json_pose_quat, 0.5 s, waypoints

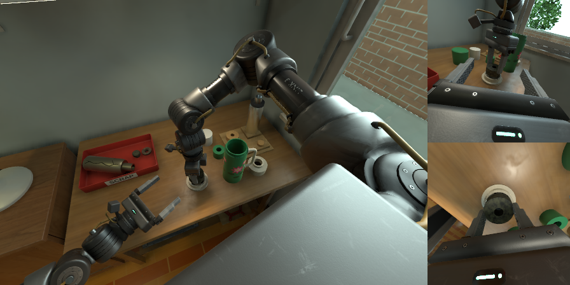R 447 -168 68, 0 0 -100, 83 -56 0, 58. L 410 -42 130, 26 -97 0, -97 -26 0, 102. Base. Camera 115 -42 661, 55 -35 -76, -54 -84 0
{"right": {"position": [0.447, -0.168, 0.068], "rotation": [0.001, 0.883, 0.470, 0.001], "gripper": 0.058}, "left": {"position": [0.410, -0.042, 0.130], "rotation": [0.430, 0.559, -0.432, 0.562], "gripper": 0.102}, "base": [0.000, 0.000, 0.000]}

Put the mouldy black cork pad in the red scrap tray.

{"right": {"position": [0.609, -0.052, 0.093], "rotation": [0.008, 0.804, 0.594, 0.030], "gripper": 0.054}, "left": {"rotation": [0.429, 0.559, -0.433, 0.562]}}
